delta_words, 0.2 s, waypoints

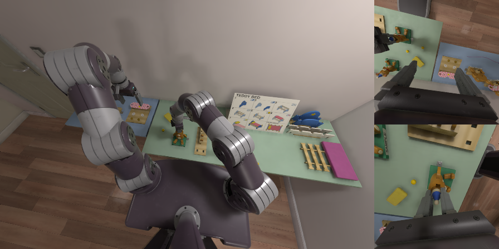R -55 767 412, 0 100 0, 21 0 -98, 22. L -304 530 456, 0 100 0, -99 0 14, 94. Base. Camera 913, 0 86 51, 100 0 0

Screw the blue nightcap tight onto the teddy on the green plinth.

R left 1 cw 30 close 22 L tipaway 0 B500500500
